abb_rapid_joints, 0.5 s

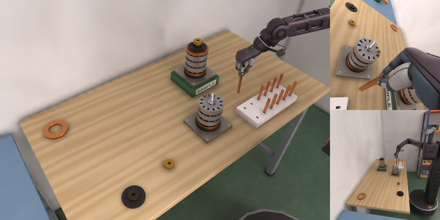R joints 103 43 -110 102 101 -39 -6, 513 -64 224, 1 2 -100, 49 87 2, 0, tips 13 32 104, 14 45 106, 6 38 52, -8 35 48, -18 34 44. Torso joints 719. Base. Camera 19 681 891, 56 -42 -72, -60 -80 0
MoveAbsJ [103.2,43.1,-110.5,102.3,101.2,-39.2,-6.3], vmax, fine, tool0;
g_MoveTo 0.0;
Set_thumb [12.5,32.0,104.1];
Set_index [13.8,45.1,105.8];
Set_middle [5.5,37.8,52.5];
Set_ring [-8.3,34.6,47.6];
Set_little [-18.1,33.7,43.7];
Set_torso [718.7];
Set_base [0.0,0.0,0.0];

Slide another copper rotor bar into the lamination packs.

MoveAbsJ [113.0,23.9,-114.9,100.7,74.1,-44.6,58.1], vmax, fine, tool0;
Set_thumb [14.7,45.9,98.8];
Set_index [16.5,30.7,99.0];
Set_middle [5.5,37.8,52.3];
Set_ring [-8.4,34.7,47.3];
Set_little [-17.7,33.7,43.7];
Set_base [-0.1,0.1,0.0];
